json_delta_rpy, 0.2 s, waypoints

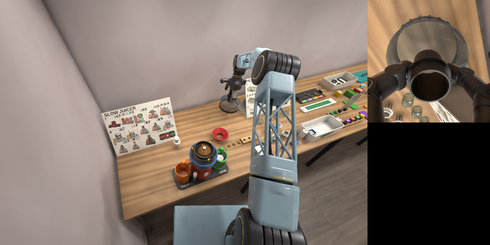R 937 -144 184, 4 -1 -100, 99 -11 4, 42, tips 0 -34 175, 30 95 176, 0 32 178, -30 105 172. Base. Camera 18 203 985, 65 0 -76, -1 -100 0

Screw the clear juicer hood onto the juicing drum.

{"arm": {"position": {"x": -59.8, "y": 30.5, "z": 70.0}, "rotation": {"roll": -0.6, "pitch": 1.5, "yaw": 26.3}, "grip": 0.18, "thumb": {"thumb_x": 0.0, "thumb_y": 32.0, "thumb_z": -12.3}, "index": {"index_x": 0.0, "index_y": 0.7, "index_z": -0.5}, "middle": {"middle_x": 0.0, "middle_y": -49.0, "middle_z": -23.9}, "ring": {"ring_x": 0.0, "ring_y": -0.4, "ring_z": 0.2}}, "base": {"forward": 0.1, "left": 0.0, "turn_left": 0.0}}
